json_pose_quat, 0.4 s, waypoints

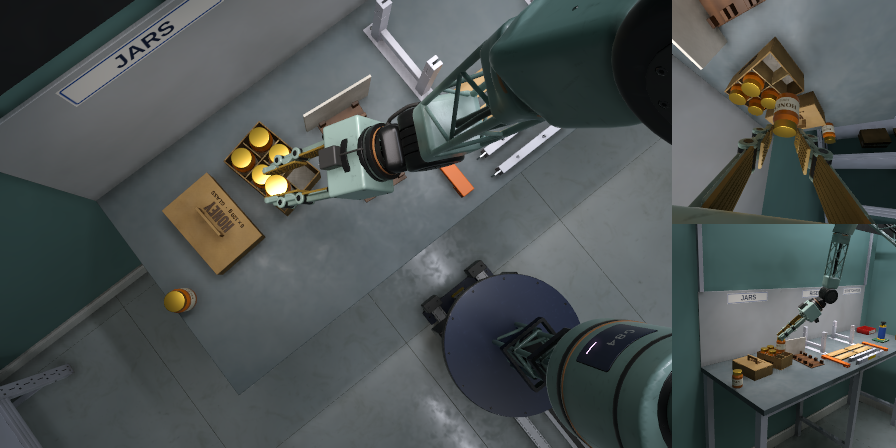R 778 333 201, 38 63 -68, -85 53 1, 44. Camera 577 350 1104, 8 -6 -99, -60 -80 0
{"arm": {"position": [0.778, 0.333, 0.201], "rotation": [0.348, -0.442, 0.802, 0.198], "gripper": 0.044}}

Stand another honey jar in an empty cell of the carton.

{"arm": {"position": [0.781, 0.328, 0.200], "rotation": [0.350, -0.441, 0.803, 0.194], "gripper": 0.034}}
